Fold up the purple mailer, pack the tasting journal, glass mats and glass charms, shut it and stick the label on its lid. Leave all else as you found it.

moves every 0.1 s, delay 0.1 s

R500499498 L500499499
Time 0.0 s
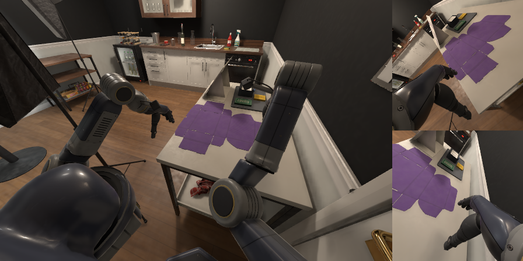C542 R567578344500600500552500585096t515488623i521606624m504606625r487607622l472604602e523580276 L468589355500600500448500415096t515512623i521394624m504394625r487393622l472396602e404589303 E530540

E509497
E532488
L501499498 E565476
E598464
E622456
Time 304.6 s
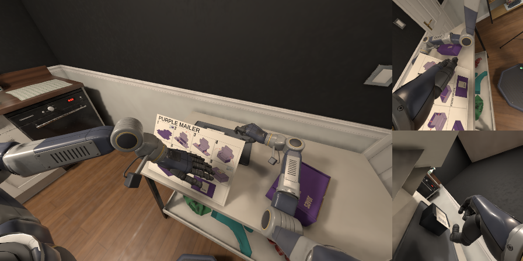C542 R554620376452567556436429530017t516525607i517570608m506543575r490541566l479539560e566625277 L490606304500600500400500495030t555396574i527356597m504347602r483355597l460377585e389557285 E503540

R494503507
hold
hold
R500499499500500500500
R500500499
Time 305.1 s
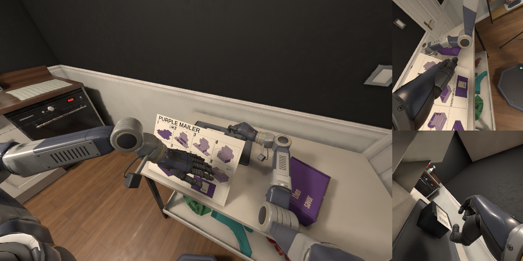C542 R551622380453567557436429530017t516525607i517570608m506543575r490541566l479539560e565624278 L490606304500600500400500495030t555396574i527356597m504347602r483355597l460377585e389557285 E503540

R495507505
R486519516
R481524521
R484521518
R488516513
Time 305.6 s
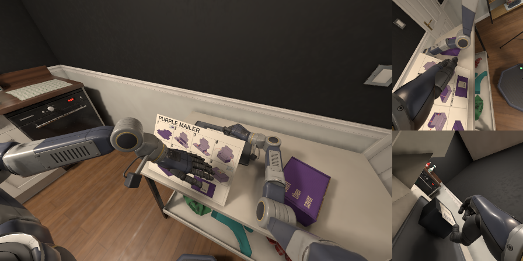C542 R544633388452567556436429530017t516525607i517570608m506543575r490541566l479539560e564621281 L490606304500600500400500495030t555396574i527356597m504347602r483355597l460377585e389557285 E503540

R489514511
R492511508
R496504503
R499500500
hold
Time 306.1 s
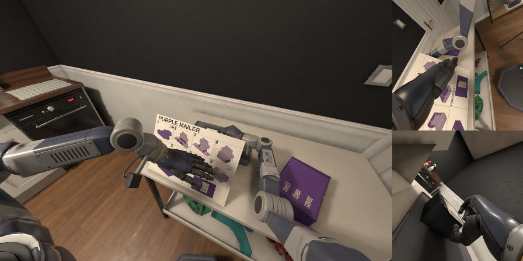C542 R541636391452567557436429530017t516525607i517570608m506543575r490541566l479539560e563619284 L490606304500600500400500495030t555396574i527356597m504347602r483355597l460377585e389557285 E503540

Rt501505500i500495500
hold
Ri501495500
Ri501495500
Rt500501500i501495500
Rt500502500i500495500
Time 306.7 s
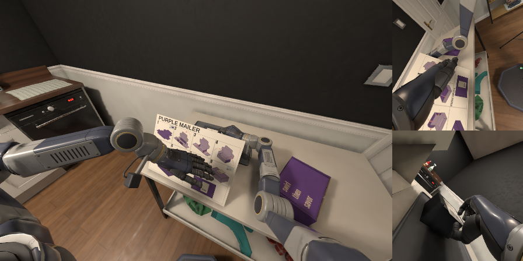C542 R541636391453567557436429530008t517530607i518563608m506543574r490541566l479539560e563619284 L490606304500600500400500495030t555396574i527356597m504347602r483355597l460377585e389557285 E503540

Rt500503500i500495500
Rt500504500i500495500
Rt500504500i501495500
Rt500503500i501494500
Rt500503499i500499499
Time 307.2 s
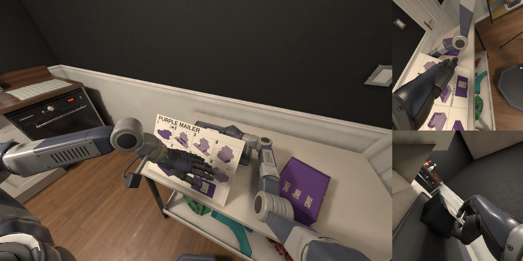C542 R541636391452567557436429530001t517534607i519556609m506543574r490541566l479539560e563619284 L490606304500600500400500495030t555396574i527356597m504347602r483355597l460377585e389557285 E503540

Rt500501498i500498498
Rt501503497i501495496m500500498r500500498l500500498
Ri501495498m500500497r500500497
Rm500500497l501500497
R500500498m500500497r500500497
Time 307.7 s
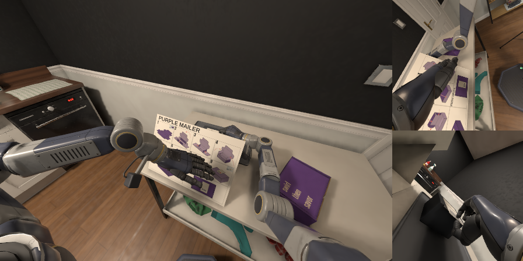C542 R541636391452567557436429530000t518534606i519555608m506543572r490541564l478539558e563619284 L490606304500600500400500495030t555396574i527356597m504347602r483355597l460377585e389557285 E503540

Rt500503498m500500497l500501498
Rr499501498
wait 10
Rt500501499i500498499
Rt500501500i500499500
Rt500498500i500502500
Rt500497500i500503500
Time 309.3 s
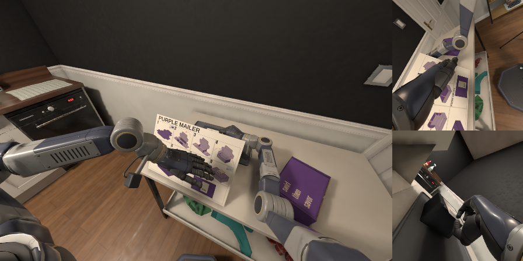C542 R541636391452567557436429530000t518535606i519555608m506543569r490541561l478540555e563619284 L490606304500600500400500495030t555396574i527356597m504347602r483355597l460377585e389557285 E503540

Rt500496500i500505500
Rt500493501i499510500m500500501r500500501l500500501
Rt500495501i499509500m500500502r500500502l500499502
Ri499506500m500500504l501499503
Rm500500504r500500502
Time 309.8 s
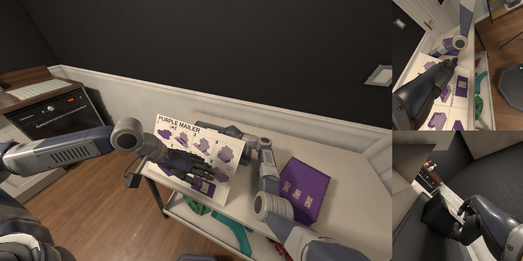C542 R541637391452567557436429530013t518527607i518566608m506543571r490541563l478539557e563619284 L490606304500600500400500495030t555396574i527356597m504347602r483355597l460377585e389557285 E503540

Rr500500502
Rl500500501
Rr500499501l500500501
Rr500499501
hold
Rr500500501
hold
R500500500
R498500501
R497500503
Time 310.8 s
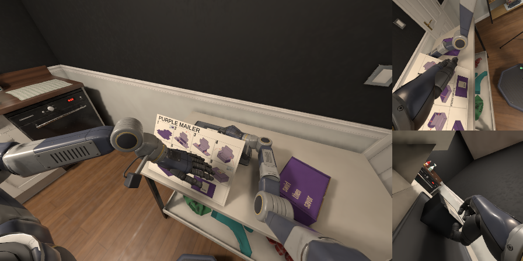C542 R541637392452567557436429530013t518527607i518566608m506543574r490540566l479539559e563619285 L490606304500600500400500495030t555396574i527356597m504347602r483355597l460377585e389557285 E503540

R496500503
R497500502
hold
hold
Rt500505500i500496500
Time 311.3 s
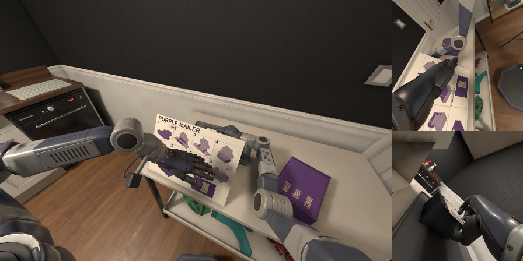C542 R540637393452567557436429530013t518527607i518566608m506543574r490540566l479539559e562618286 L490606304500600500400500495030t555396574i527356597m504347602r483355597l460377585e389557285 E503540

Ri500495500
Ri500495500
Rt500502500i501495500
Rt500502500i501495500
Ri501495500
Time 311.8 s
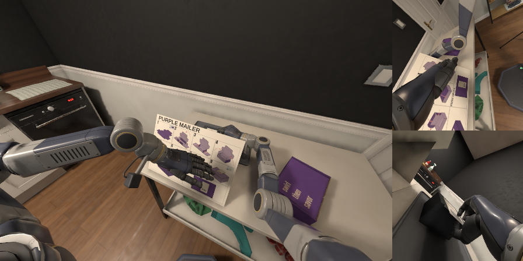C542 R540637393452567557436429530003t518533607i519559608m506543574r490540566l479539559e562618286 L490606304500600500400500495030t555396574i527356597m504347602r483355597l460377585e389557285 E503540

Rt500503500i500499500
Rt500503500
Rt500501499i500499499
Rt500501498i501495498r500500499
Rt500504497i501493497m500500497r500500497l501500498
Rt500506496i501491495
Ri501492496m500500497r500500497l501500497
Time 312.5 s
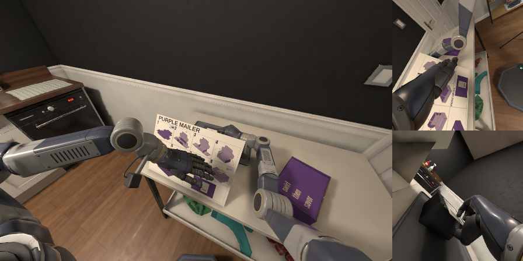C542 R540637393452567557436429530001t518535606i518558608m506543572r490540564l479539558e563618286 L490606304500600500400500495030t555396574i527356597m504347602r483355597l460377585e389557285 E503540

Rt501506498i502492497m500500497r500500497
Rm500500497l501500498
Rm500500497r500500497l500500498
Rm500500497l500500498
Rm500500497r500501497l500500498
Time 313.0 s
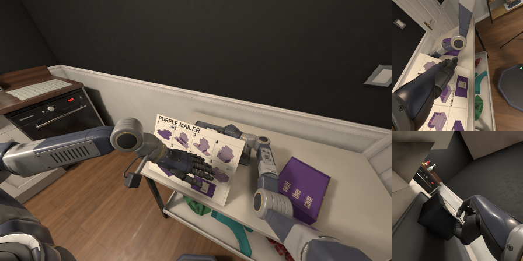C542 R540636393452567557436429530000t518536606i520557608m506543567r490540560l479539555e562617286 L490606304500600500400500495030t555396574i527356597m504347602r483355597l460377585e389557285 E503540

Ri500492496m500500497r500501497l500501498
hold
Rm500501498r500501498l500501498
Rl500501499
Rm500501499r500501499l500501499
Rr499502499l500501499
hold
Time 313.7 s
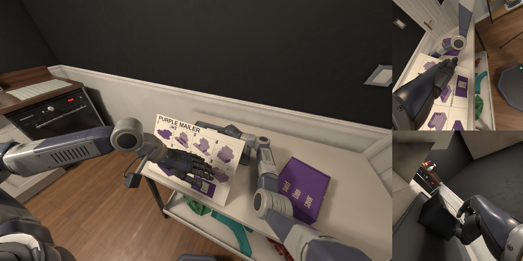C542 R540636393452567557436429530000t518536606i519557607m506545563r490543556l478542551e563617286 L490606304500600500400500495030t555396574i527356597m504347602r483355597l460377585e389557286 E503540

hold
R496491501
R491479504
R488473506t500505498i501494497
R488472506t500503499i501497499
R489471505t499502500i500497500
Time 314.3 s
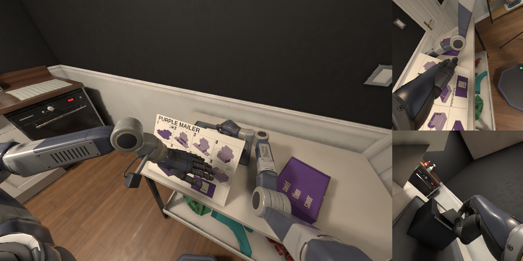C542 R535625396452568556436430530000t518539605i520552606m506545563r490543556l478542551e561616288 L490606304500600500400500495030t555396574i527356597m504347602r483355597l460377585e389557285 E503540

R490472505t500502499
R491472505t500504499i500496499
R493474502501501500500
R508479489501502500500t501505498i501496498
R525486476500504500500t500503499i500497499 L502500498
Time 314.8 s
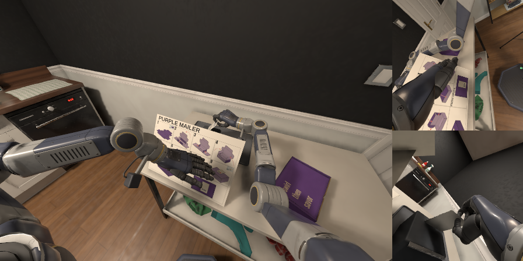C542 R535612395454567558436430531000t518539605i519551607m506545563r490543556l478542551e560615289 L490606304500600500400500495030t555396574i527356597m504347602r483355597l460377585e389557285 E503540

R536490468500505501500m500500501r500500501l501500501 L508500496500499499500
R540492464500505501500 L517500493500498499500
R541493464500505500500t501504498i501496498 L530501489501495498500
R541494464500505500500t501505497i501495497m500501500 L541503485501494497500e529480528
R542495464500504500500t501506497r500500499 L546503483501493496500
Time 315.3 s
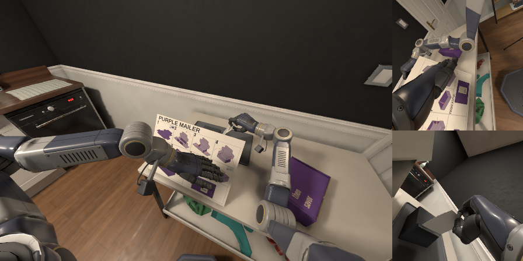C542 R556608376460567563440429538000t518539606i519551607m506545563r490543557l478542551e565625276 L504607299504600501401504488030t555396574i527356597m504347602r483355597l460377585e397552294 E503540

R543496465499504500500t501507496i501494496l500500499 L546503483501493496500
R542498465499505500500 L546504483501493496500
R542500465500505500500i501493496m500500499 L545505486501493496500e551493528
R542500465500505500500 L544507492501494497500e552501525
R542500465500505500500 L544510498501494497500e550510522
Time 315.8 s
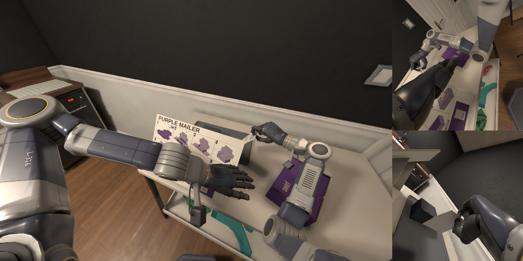C542 R576608359466567566444429543000t518539606i519551607m506545562r490543556l478542551e569630267 L527610292509600502403509477030t555396574i527356597m504347602r483355597l460377585e423545309 E503540

R542501466500505500500 L543514505500494497500e546518518
R541502466500504500500 L541517510501495498500e543520514
R541503466500504500500 L540519513501495498500e541521510
R541504465500505500500 L540519515501495498500e540521506
R541505465499505500500 L540520516501495499500e540520503
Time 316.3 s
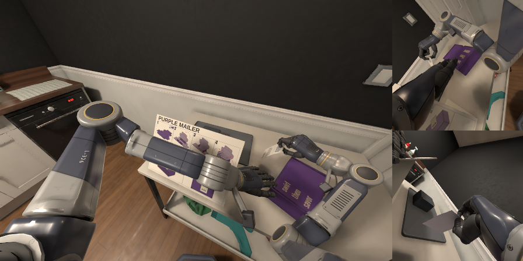C542 R601610338473567569449429548000t518539606i519551607m506545562r490543556l478542551e573631262 L552620298512599504407512466030t555396574i527356597m504347602r483355597l460377585e447555315 E503540

R541505466499505500500 L540520516501495499500e537519501
R541505467500505500500 L540519516501495498500e538521498
R537505469500505500500t501507497i501494497 L537518515501496498500e535520496
R522503480t501504498i501497498 L522511509e520512497
R506500492t501503499 L506504503e507506499
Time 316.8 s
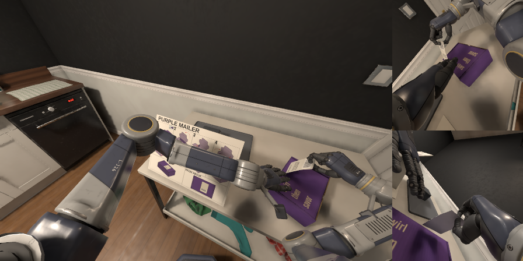C542 R619613324478567571453429552000t518539606i520551608m506545562r490543556l478542551e580630259 L569629305512599505409514461030t555396574i527356597m504347602r483355597l460377585e464564314 E503540

R498498499m500500501l500500501 L499499501500499499500e500502500
Rm500499502r500500501 Le500501500
Rl501500501
Rr500499502l501499501
L499500499
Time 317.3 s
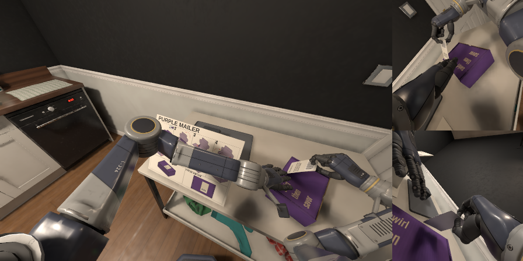C542 R619613324478567571453429552000t518539606i520551607m506544564r490543557l478541552e580630259 L570629305513599505409514460030t555396574i527356597m504347602r483355597l460377585e465564314 E503540

hold
R498498500
L498499499
hold
hold
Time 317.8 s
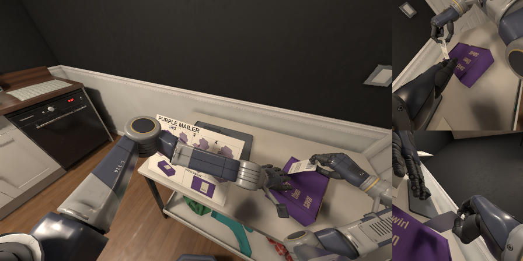C542 R619613324478567571453429553000t518539606i520551607m506544564r490542558l478541552e580630259 L569629305513599505409514460030t555396574i527356597m504347602r483355597l460377585e465564314 E503540

R500507497500498500500 L503502499
R501515494500496500500 L507505499
R505516490500496500500 L509506499
R508513488e507502491 L509506499
R509513488t501504498m500500501e507503487 L509506498
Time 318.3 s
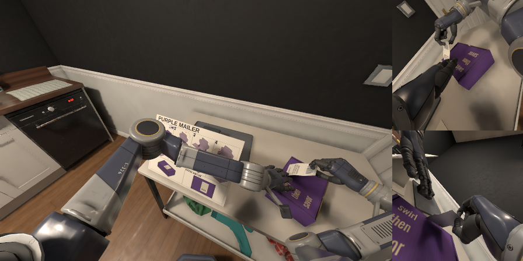C542 R621620320475567569450429550000t518539606i520551608m506544564r490542558l478541552e582630257 L574632305513599505409514460030t555396574i527356597m504347602r483355597l460377585e468566313 E503540

R508515488 L509505499
R507515490i500497499 L509505499
R507517491 L508506499
R506518492 L508506499
R504517493 L511506501e514503495
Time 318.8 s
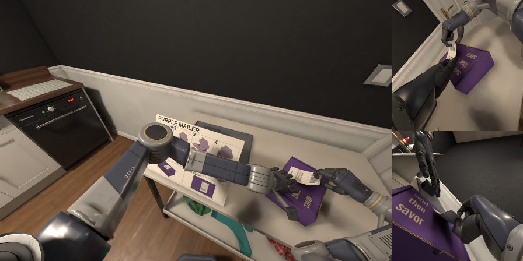C542 R625628316475567570450429550000t518539606i520551608m506544565r490542558l478541552e583630253 L579635305513599505409514460030t555396574i527356597m504347602r483355597l460377585e473569312 E503540

R502510495 L523508510e523504491
L533511519e532508486
L528514517
L517514510
L507515505
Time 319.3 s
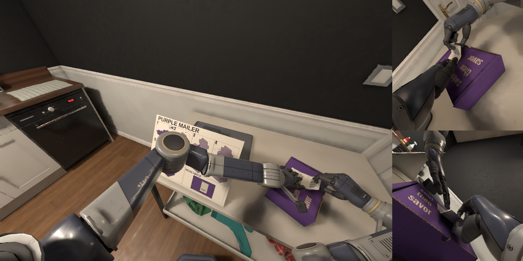C542 R626632315475567569450429550000t518539606i520551608m506544565r490542558l478541552e583630253 L592642312512599505409513460030t555396574i527356597m504347602r483355597l460377585e485574306 E503540

L502514502
R498499499 L500509500
Lm500501502
hold
Lr499501501
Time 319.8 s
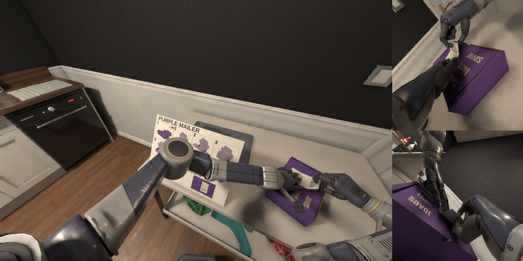C542 R626632315475567569450429550000t518539606i520551608m506544565r490542558l478541552e584630253 L593645313515599506410516460032t555396574i527356596m504344599r483354596l460377585e486577305 E503540

Li500501501m500504505
Lr499502502
R499499500 Lm500505506r500502502
Lr500502502
Li501501501m500505506r500502502
